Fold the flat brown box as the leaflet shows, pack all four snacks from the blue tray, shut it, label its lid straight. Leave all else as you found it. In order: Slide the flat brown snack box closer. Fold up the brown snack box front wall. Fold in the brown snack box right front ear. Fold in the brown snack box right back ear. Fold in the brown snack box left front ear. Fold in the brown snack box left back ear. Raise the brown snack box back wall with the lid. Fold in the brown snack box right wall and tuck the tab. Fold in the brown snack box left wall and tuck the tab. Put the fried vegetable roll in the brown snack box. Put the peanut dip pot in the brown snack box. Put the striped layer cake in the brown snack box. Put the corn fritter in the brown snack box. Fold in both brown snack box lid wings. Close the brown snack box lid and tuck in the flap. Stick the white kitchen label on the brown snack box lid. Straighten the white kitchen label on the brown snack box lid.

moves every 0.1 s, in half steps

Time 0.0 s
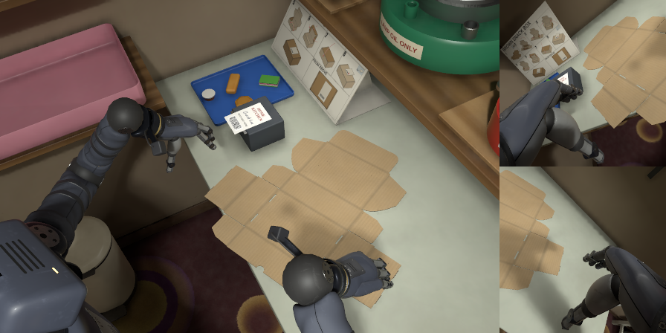C551 R521712347500600500582500557096t515488623i521606624m504606625r487607622l472604602e518695259 L439719438500600500418500443096t515512623i521394624m504394625r487393622l472396602e369732439

hold
L503502498500504500500
L514506489501514502500
L531516474503532505500
L550526458505552509500e523502500
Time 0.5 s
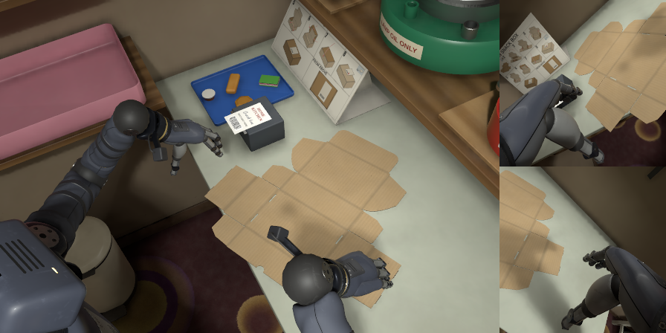C551 R521712347500600500582500557096t515488623i521606624m504606625r487607622l472604602e518695259 L444722434497600502409498458096t515512623i521394624m504394625r487393622l472396602e371733439

L564534443507570508500e529500498
L572538426509582504500e536504497
L574542413510588501500e542504496
L571542408508588498500e544504495
L564540409506584494500e543502493
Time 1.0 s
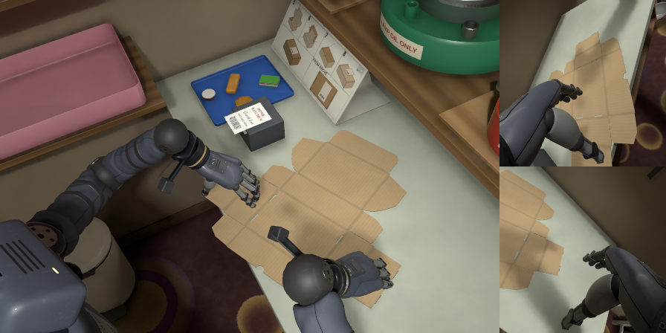C551 R521712347500600500582500557096t515488623i521606624m504606625r487607622l472604602e518695259 L463733413500599512406496534096t515512623i521394624m504394625r487393622l472396602e382733438

L554534416505574490500e538500493
L541528428503560489500e529500494
L528520446502542492500e520502495
L515512467501524495500e512500497
hold
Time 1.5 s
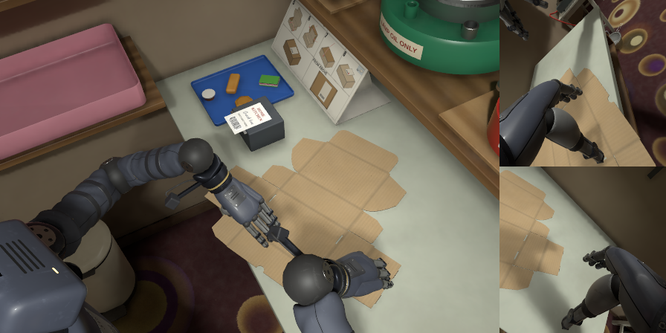C551 R521713347500600500582500557096t515488623i521606624m504606625r487607622l472604602e518695259 L472739398512598513428499569096t515512623i521394624m504394625r487393622l472396602e390733437

hold
hold
L500500500
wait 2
Re501496497 Le497496499
Re500494496 Le495494499
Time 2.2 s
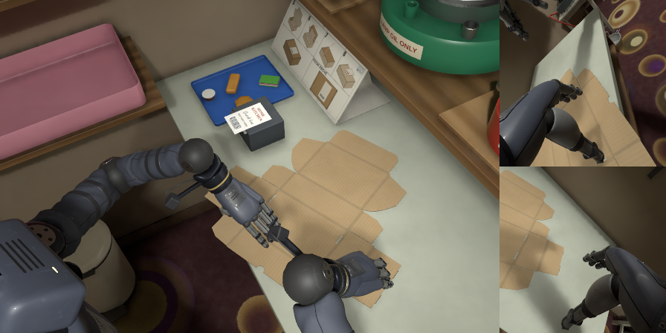C551 R521712347500600500582500557096t515488623i521606624m504606625r487607622l472604602e518695259 L472739398512598513428500569096t515512623i521394624m504394625r487393622l472396602e389733437

Re500492496 Le492492498
R500502500e500492496 L500502500e491490496
R500502500e499488494 Le488488496
Re499486494 Le488486496
Re499484494 Le486484497
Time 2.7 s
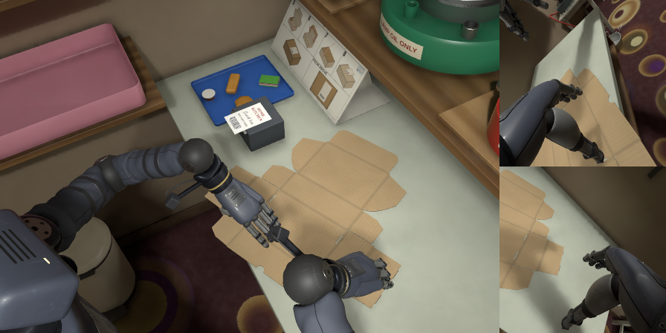C551 R521713347500600500582500557096t515488623i521606624m504606625r487607622l472604602e518692258 L472739398512598513428500569096t515512623i521394624m504394625r487393622l472396602e387730436

Re499482494 Le485482495
Re498482492 Le484480493
Re498480492 Le484478493
Re498478492 Le482476494
Re498478492 Le484474493
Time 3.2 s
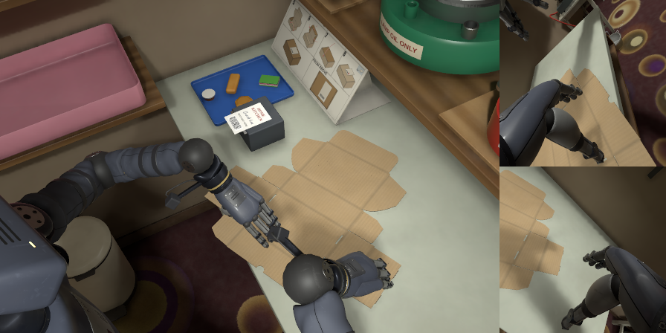C551 R521713347500600500582500557096t515488623i521606624m504606625r487607622l472604602e518686256 L472739398512598513428500569096t515512623i521394624m504394625r487393622l472396602e383724434

Re498478492 Le484474493
Re498478492 L499502498e486476492
Re496478493 Le486476492
Re497478495 L500500500e486474492
Re497478495 Le488472491
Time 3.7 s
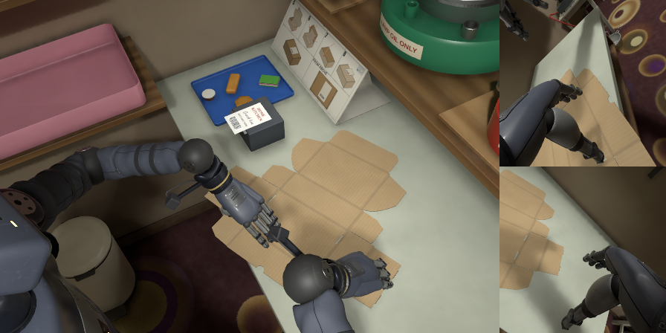C551 R521713347500600500582500557096t515488623i521606624m504606625r487607622l472604602e517680254 L472739398512598513428500569096t515512623i521394624m504394625r487393622l472396602e379716432

Re496476493 Le488472491
Re496474493 Le488472491
Re497476495 Le488472491
Re495476496 Le489472490
Re495478496 Le490474492
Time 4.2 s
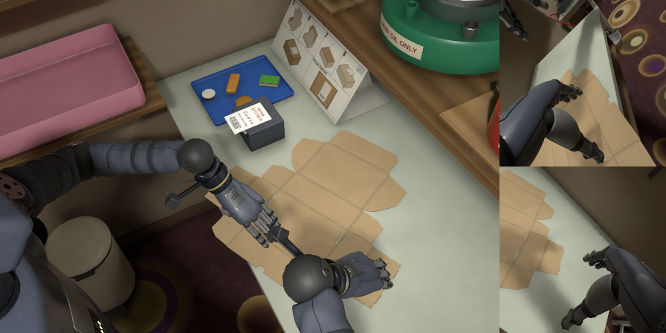C551 R521713347500600500582500557096t515488623i521606624m504606625r487607622l472604602e516673253 L472739398512598513428500569096t515512623i521394624m504394625r487393622l472396602e376709429

R500498500e498480497 Le493478492
Re498484497 L499498498e494482494
Re499488498 Le495484496
Re499490498 Le496486498
Re499492498 Le498490497
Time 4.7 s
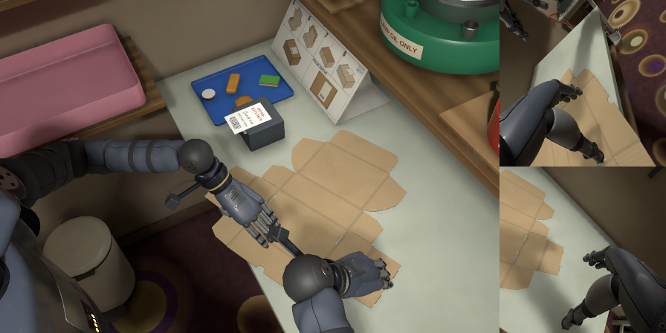C551 R521713347500600500582500557096t515488623i521606624m504606625r487607622l472604602e515669252 L472739398512598513428500569096t515512623i521394624m504394625r487393622l472396602e375704428

hold
hold
hold
hold
hold
L500498500e500518481
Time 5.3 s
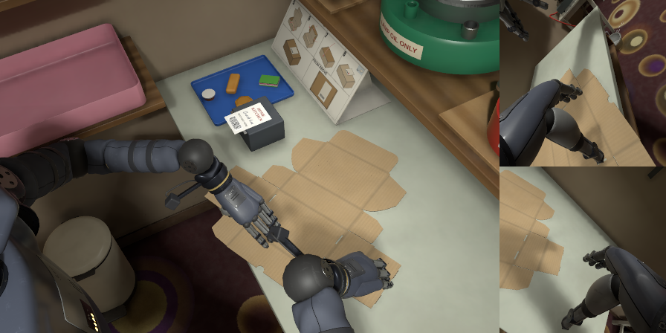C551 R521713347500600500582500557096t515488623i521606624m504606625r487607622l472604602e515669252 L472739398512598513428500569096t515512623i521394624m504394625r487393622l472396602e375703428

Le503542458
Le506554445
R499500498 L500500500e510556440
L500500500500500500500e515552437
Le519550435
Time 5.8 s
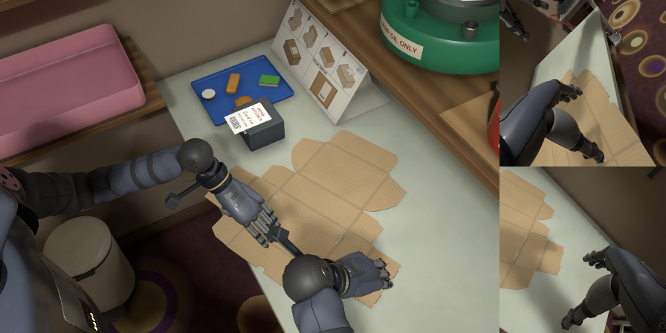C551 R521713347500600500582500557096t515488623i521606624m504606625r487607622l472604602e515668252 L472739398512598512428500569096t515512623i521394624m504394625r487393622l472396602e376716413

Le523544430
L500498500e528540427
Le530532433
L500500500
hold
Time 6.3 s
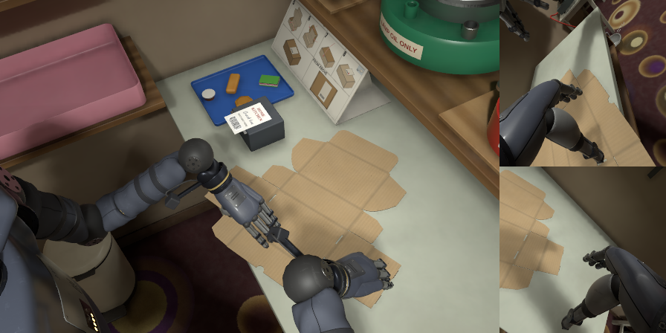C551 R521713346500600500582500557096t515488623i521606624m504606625r487607622l472604602e515668252 L472739398512598513428500569096t515512623i521394624m504394625r487393622l472396602e382726397

hold
hold
hold
hold
R497502502500498500500
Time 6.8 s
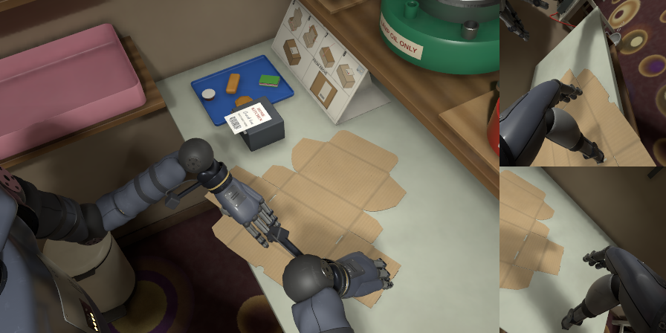C551 R521713347500600500582500557096t515488623i521606624m504606625r487607622l472604602e515668252 L472739398512598513428500569096t515512623i521394624m504394625r487393622l472396602e382726397

R488506507500494500500
R479512512499490498500e496524509
R473518517501488497500e494534513
R464522522502484499500e492540517
R456524527502480499500e488548519
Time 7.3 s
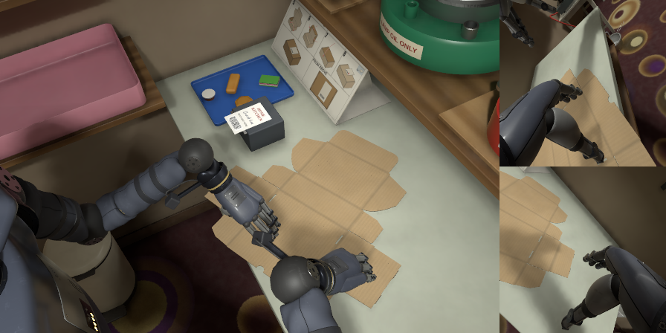C551 R514717351501600501575499566096t515488623i521606624m504606625r487607622l472604602e514675255 L472739398512598513428500569096t515512623i521394624m504394625r487393622l472396602e382726397

R448528529502480496500e483558522
R441528531505478497500e476566519
R434528530506476499500e469572519
R432526530508478498500e460578519
R432524527511480498500e451584516
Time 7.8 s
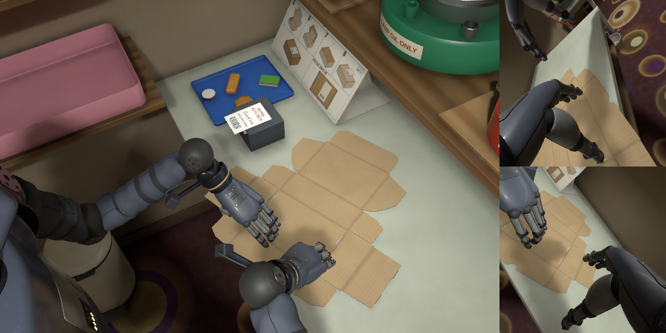C551 R499724359503600505561494579096t515488623i521606624m504606625r487607622l472604602e506693261 L472739398512598513428500569096t515512623i521394624m504394625r487393622l472396602e382725397

R432520523511482498500e439586511
R436518518511486498500e430586508
R442514512513490499500e420582504
R450512507512496500500e411578500
R458512500509500499500e403570498
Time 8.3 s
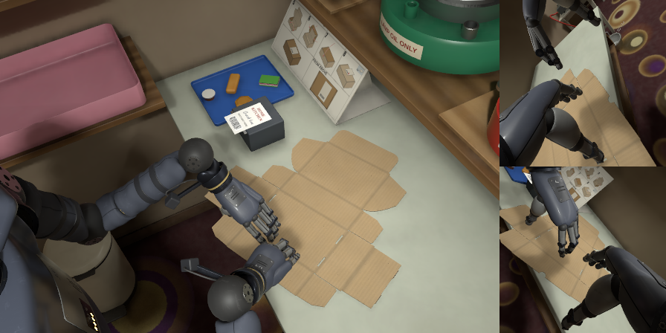C551 R481729364503598517552484584096t515488623i521606624m504606625r487607622l472604602e486716263 L472739398512598513428500569096t515512623i521394624m504394625r487393622l472396602e382726397

R466514490508504498500e397562492
R474514483506506499500e395554489
R483516475502510499500e395544489
R489518470499512498500e397534488
R493522465495514499500e400524486
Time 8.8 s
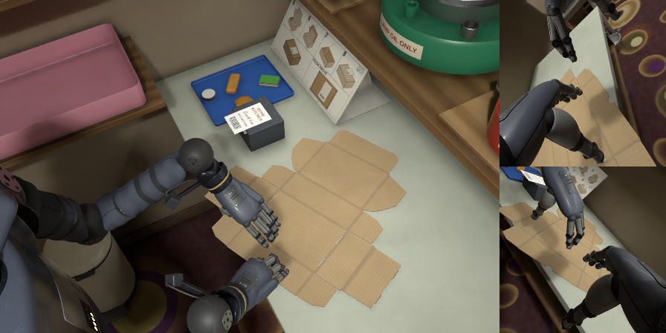C551 R476733359505598520557481580096t515488623i521606624m504606625r487607622l472604602e458730259 L472739398512598513428500569096t515512623i521394624m504394625r487393622l472396602e382726397

R497522460493514500500e406516487
R498522459493514500500e415510486
R499522461493512500500e424504487
R499520463490510499500e434500491
R498518466490510499500e446498493
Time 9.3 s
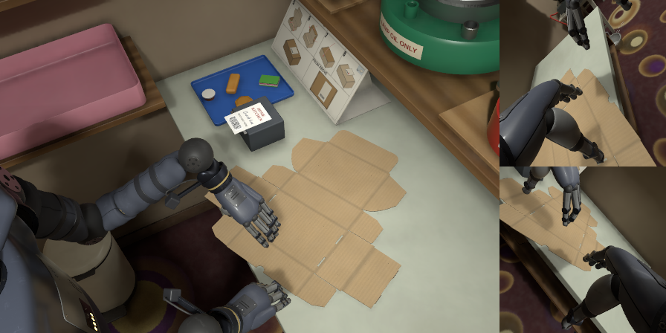C551 R476739347507599512566486574096t515488623i521606624m504606625r487607622l472604602e435732256 L472739398512598513428500569096t515512623i521394624m504394625r487393622l472396602e382725397

R498514473493508500500e459498494
R499510482496504500500e475498497
R501504490e487498498
L500500500
hold
hold
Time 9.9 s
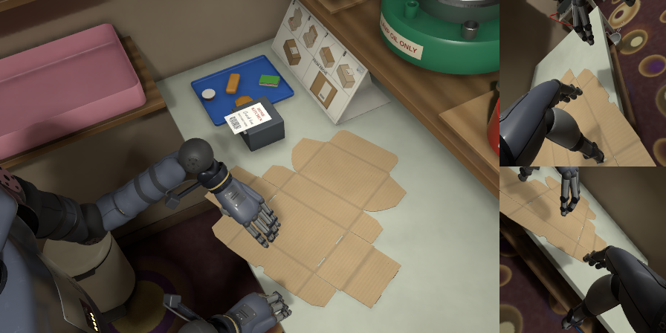C551 R475741343507599508569489571096t515488623i521606624m504606625r487607622l472604602e429732255 L472739398512598513428500569096t515512623i521394624m504394625r487393622l472396602e382726397

hold
B506500503
B519500509
R504502502498502501500 B534500516
B546501522
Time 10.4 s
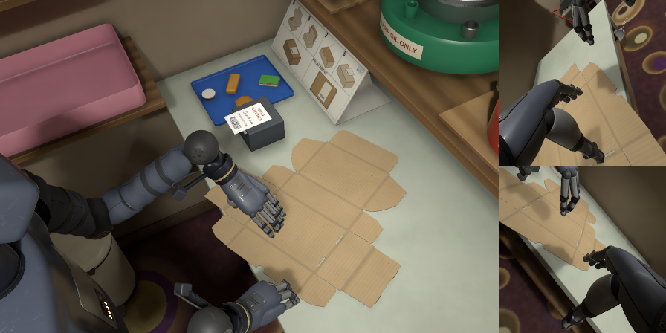C551 R480740348508599508568489573096t515488623i521606624m504606625r487607622l472604602e436732260 L475738404512598514426500568096t515512623i521394624m504394625r487393622l472396602e386726401

R507504508 B552501525
B551501524
L497498499 B544501520
B532501515
B516500507
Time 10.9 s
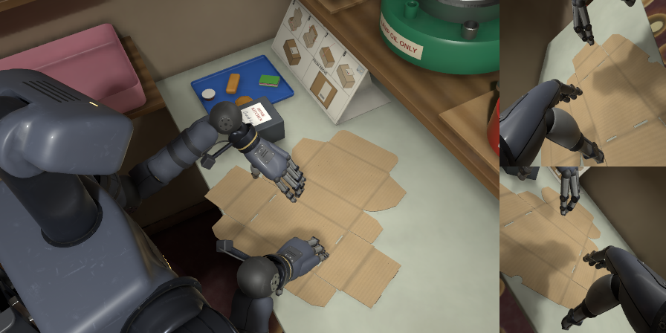C551 R498741373506600508562490578096t515488623i521606624m504606625r487607622l472604602e460732280 L488739428510599514421500561096t515512623i521394624m504394625r487393622l472396602e398726416

hold
hold
L497496495
R500500500
hold
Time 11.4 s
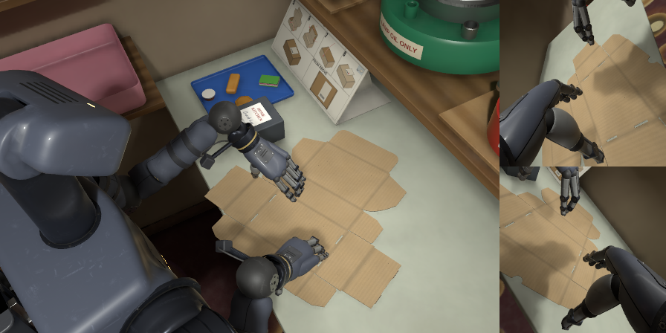C551 R497741372506599508562490578096t515488623i521606624m504606625r487607622l472604602e460732280 L488739427511598514421500561096t515512623i521394624m504394625r487393622l472396602e399726416

hold
hold
hold
Lm500503500
Li498500500m500520498r500513502l500503502
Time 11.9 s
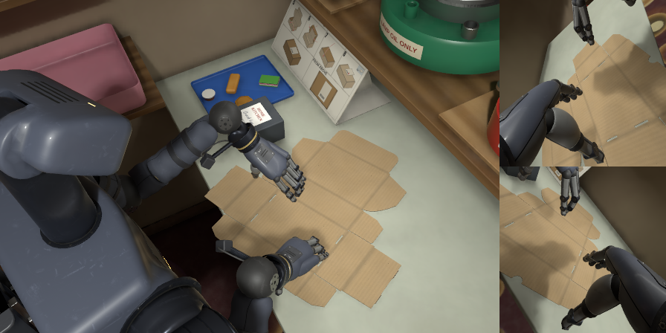C551 R497741372506599508562490578096t515488623i521606624m504606625r487607622l472604602e460732280 L488739427511598514421500561096t515512623i521394624m504396625r487394622l472396602e399726416

Li496500500m500547483r500540494l502524507
Li495500500m502555459r502561468l506556494
Lm502538455r503550450l507560465
Li498500500m502514468r502523458l504536454
Lr501504479l501508468
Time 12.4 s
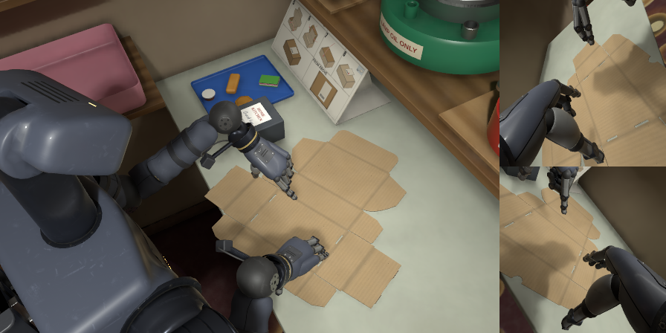C551 R497741372506599508562490578096t515488623i521606624m504606625r487607622l472604602e460732280 L488739427511598514421500561071t515512623i516395624m506456576r490460573l478462568e399726416

Ll500499486
Lr500500494l501499494
Rm500497500
Ri498500500m500480498r500487501l500497502
Ri496500500m500453483r500460494l502476507
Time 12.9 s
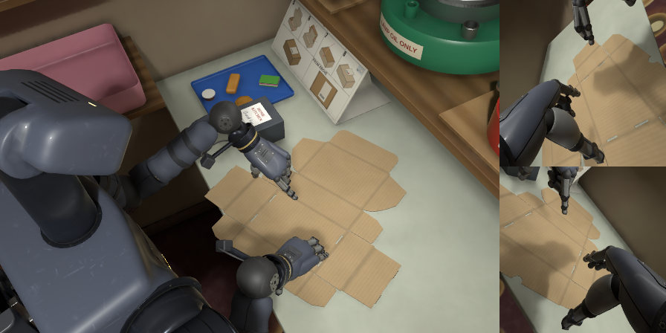C551 R497741372506599508562490578096t515488623i520606624m504592624r487598622l472602604e460732280 L488739427511598514421500561072t515512623i515394624m506456574r490460566l479461559e399726416

Ri495500500m502445459r502440468l506444494
Rm503462455r503450451l507440465
Ri498500500m502486468r503477455l504464454
Rl501492468
Rl500501486
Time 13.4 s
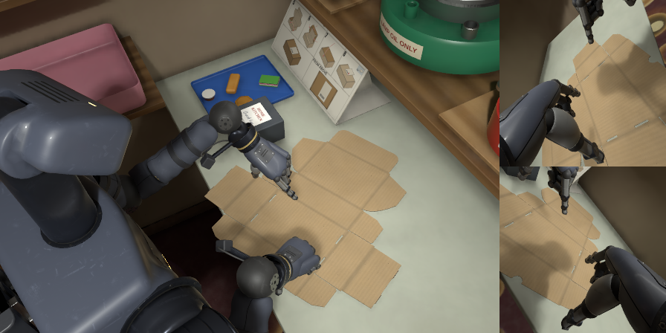C551 R497741372506599508562490578072t515488623i515605624m506544575r490540569l478539564e460732280 L488739427511598514421500561072t515512623i515394624m506456574r490460566l479461559e399726416

Rr500500497l501501494 L500502500t500498500i500501500
L500526500t500495501i500504501
L502562499t500494501i500505501
L501584497t500494502i500507502
L501586497t500489502i500512502m500500498r500499498l500500499
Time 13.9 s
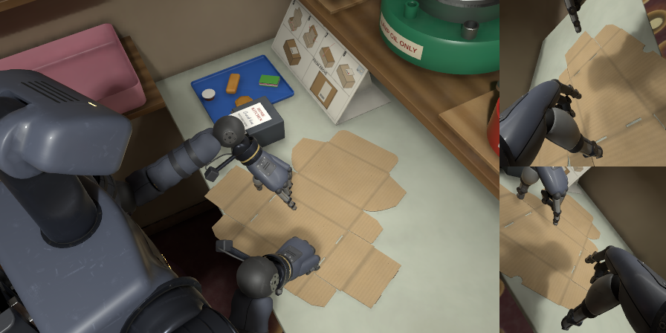C551 R497741372506599508562490578072t515488623i515606624m506544575r490540567l479539559e460732280 L488750427510598514421500561063t515506624i515400625m506456574r490460566l479461559e396727413

L502570499t500497500i500503500m500501500r500499500l500500501
L500548500t500493501i500507501m500500499r500500499l500500499
L500530500t500505499i500497499l500501500e499504487
L499524498t500499500i500502500m500499500r500501500
L498526501t500493500i500506500m500500498r500499498l500500498
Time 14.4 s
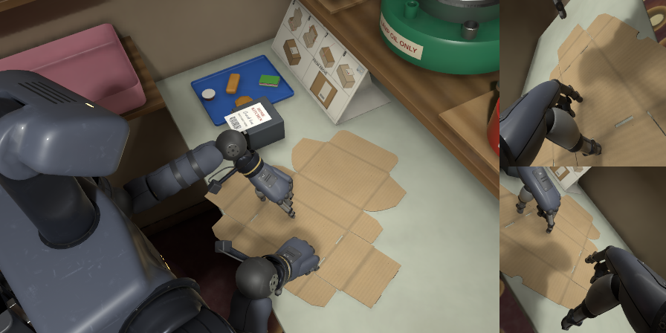C551 R497741372507599508562489578072t515488623i515606624m506544575r490540567l479539559e460731280 L488761426512598514421501561055t514502625i515409626m506456573r490460565l478461559e394728410

L497526502499502503500t501491501m500500497r500500497l501499497
Lt501493501i501503501
Lt501494501i501501501m500500497r500500497l501499498
Lt501496500i501499500m500500497l500499498
Lt501497500i501498500r500499498
Rt500502500i500499500 Lt501498500r500499500l500500501
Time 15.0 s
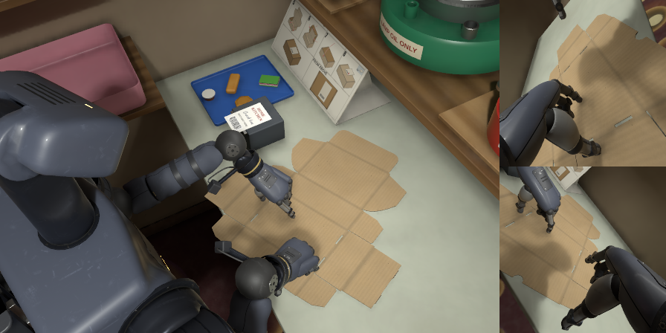C551 R497741372507599508562490578072t515488623i515606624m506544575r490540567l479539559e460732280 L488761426512598514421501562055t514502624i514409626m506456568r490459561l479460554e394728410

R488514519t500510501i500491501e509502504 L499522503i501497500m500500501
R468536540t500513501i500488501e523504507 L503518501m500500502r500500502l500501502
R458548551t500513498i500485495e533504513 L510518497499502503500t501499501m500500503
R458548551t500512493i500486489e535504519 L518518491499504503500m500500503r500501502l500501502
R472534535t500514484i500487483e524502516 L526518484500506504500i501495499
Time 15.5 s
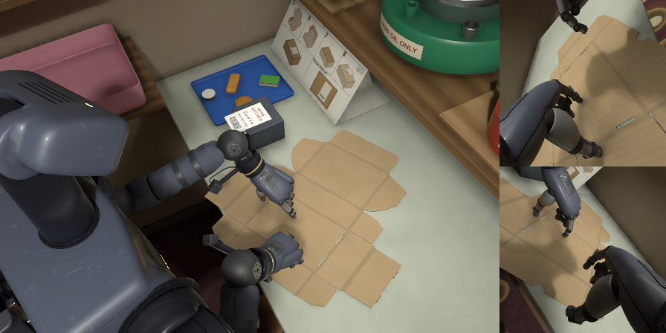C551 R488749381507599508562490578044t515505622i516586620m506544575r490540567l479539559e467732283 L490761426513598513422502563058t515506624i514410626m506456571r490459563l478461557e396728410

R490516515t501513492i500495499m500500499r500500499e511500507 L530518480500508504500i501496499
Rt499499498i499501499m500499500e503500501 L535518477500508504500t500493501i501497500
Rt500501495i500499496 L536516474500508504500t500494501i501495500m500500499r500499499l501499499e531496505
Rt500505497i501492496m500500499r500501499l500500499 L536516474502508503500i502498500e526492517
Rt499498499i500500499m500500499l500499500 L535516477502508503500e525490515
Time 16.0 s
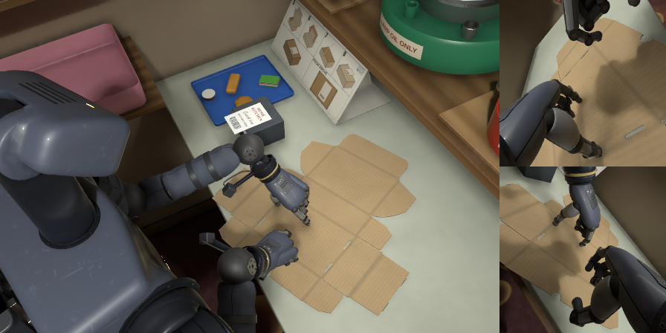C551 R487751383507599508562490578029t516516610i516578610m506543574r490540566l479539559e468733284 L499761420513598513427501568057t515505624i513409626m506456571r490459563l479460557e403727412

Rt500500501i500499500r500500501l500500501 L530516480500508504500t501495500e524490513
Rt500506499i501494497m500500498r500500499l500500499 L527516479499508503500t500496500i502498500m500500501r500500501l500500501e520488518
Rt500501497i500501498m500500501r500500501l500500501 L520516483499506503500e517490516
Rt500503499i500498499m500500499r500500499l500500499 L514516489500504504500
Rt501496498i500505499m500500502r500500501l500500501 L509516492r500501501
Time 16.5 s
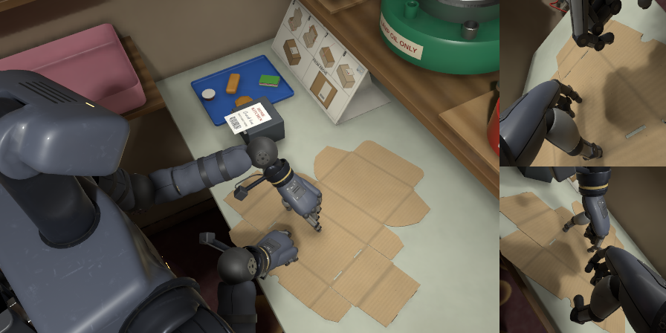C551 R487751383507599508562490578026t515518609i516576609m506543573r490540565l479539559e468733284 L505761416514598512430501572058t515506624i513410625m506456572r490459564l479460558e408724416

Lm500500501l500501501
Ri500503499
Rt500499499
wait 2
Li502497500r500500501
R505502501
hold
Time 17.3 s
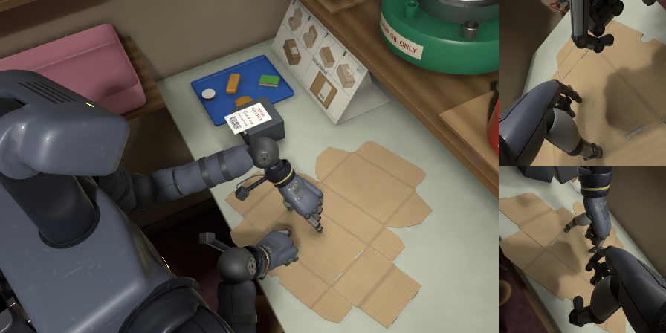C551 R487751383507599508562490578030t516516607i516579608m506543575r490540566l479539560e468733284 L506761416514598512430501572058t515506623i513409625m506456573r490460565l479461559e408724416

R505502501 Lm500500501
hold
hold
L496498500
L489484505502498503500
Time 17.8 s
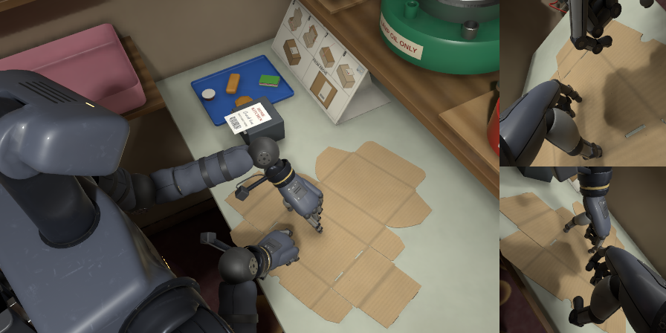C551 R487752383507599508562490578030t516516607i516579608m506543575r490540566l479539560e468733284 L505761416513598512430501572057t515504624i514407625m506456573r490460565l479461559e408724416

L480484517501494502500i500497500
L468494524500490500500t500501500i500497500m500500501r500500501l500500501
L474508518500492500500t500501500
L491510508
L501506502
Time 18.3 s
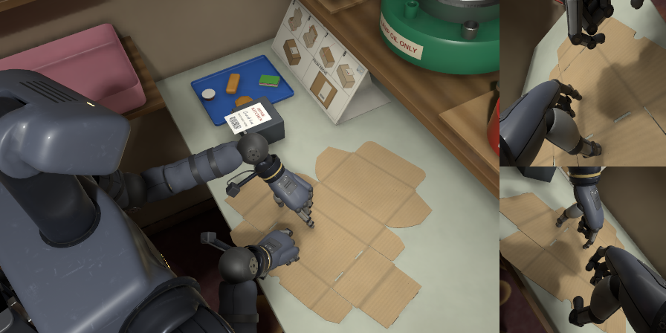C551 R487751383507599508562490578030t516516607i516579608m506543575r490540566l479539560e468733284 L500760420512598513426500568058t515503624i515404625m506456574r490460566l478461559e403725417

hold
hold
R495498499e508500498 L497504499
R492498495e513498494 L497510502
R495498496e510498494 L498520501
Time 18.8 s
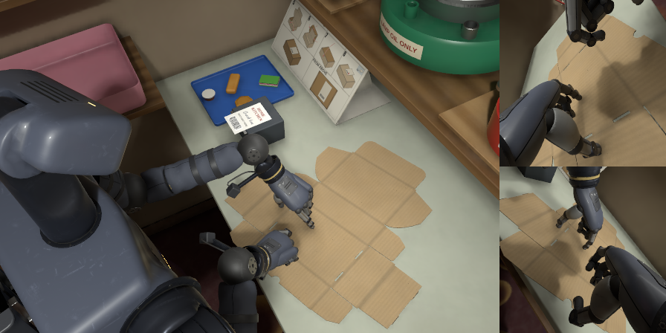C551 R487751383506599508562490578030t516516607i516579608m506543575r490540566l479539560e470732283 L500761420512598513426500568058t515503624i515404625m506456574r490460566l478461560e403725417

Re503500498 L498528501
L497530502
R502504503
R505512501500496500500 L502528499t501497501
R506518499500494500500 L508528493
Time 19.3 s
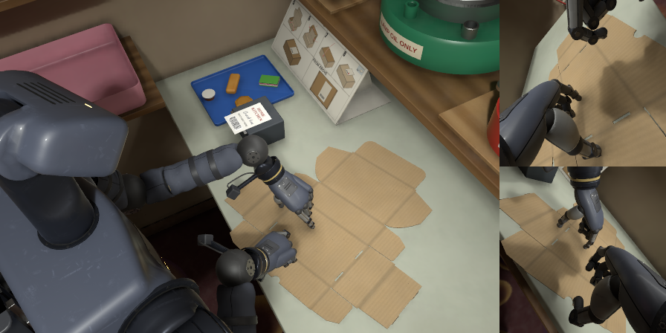C551 R486752382507599508561489579030t516516607i516579608m506543575r490540566l479539560e470732282 L500761419513598513426501568059t514505624i514405625m506456574r490460566l478461560e403725416

R507520496500494500500 L512528486t502496501
R507520496499494503500 L515528482i502496500
R507520496499494503500 L516528481t503492502i503493500
R509520495500496500500 L515528482t503491502
L508528486t503490502i503491499
